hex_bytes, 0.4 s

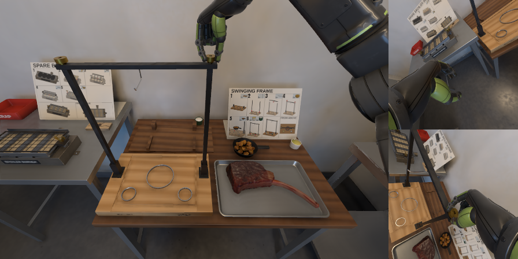R 42 133 448, 1 100 1, -64 0 77, 1, tips 2 34 124, 28 55 124, 7 44 70, -10 42 61, -21 41 56. L -578 412 74, 1 100 -1, 9 -2 -100, 42, tips 15 -18 124, 24 -75 125, 7 -76 125, -10 -40 66, -22 -39 60. Base. Head 0 41. Camera 1436, 0 65 76, 100 0 0

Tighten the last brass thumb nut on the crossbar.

804803800800800800FFF8637EB7E87AC8268048008008008008008008008008007FB7FF8038008008008EB800800800800800800800800800800800800800800800800800800800800
